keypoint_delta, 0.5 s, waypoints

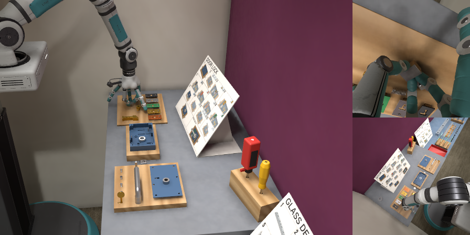R -209 866 1596, 0 100 0, 40 0 92, 17, tips 0 -17 146, 100 -32 139, 8 14 146, -8 14 146, -100 -32 139. Base. Camera 1713, 1 51 86, 100 -2 0

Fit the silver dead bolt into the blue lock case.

R499481501507500511495501485t500526483i489504507m493479487r508480487l508502504 B500500500
